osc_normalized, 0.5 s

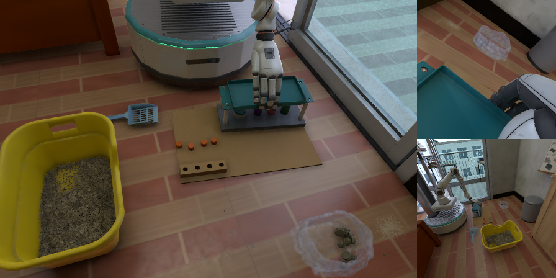R 494 228 156, -1 0 -100, 100 0 -1, 136, tips 21 -19 174, 29 151 176, 5 149 177, -18 148 173, -40 142 148. Base. Camera 1289 -137 895, -61 11 -78, 13 99 4

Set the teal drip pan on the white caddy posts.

[0.006, 0.004, -0.053, -0.002, -0.010, -0.001, -0.95, 0.000, 0.000, 0.000, 0.000, 0.000, 0.000, 0.000, 0.000, 0.000, 0.000, 0.000, 0.000, 0.000, 0.000, 0.000, 0.000, 0.000, 0.000]
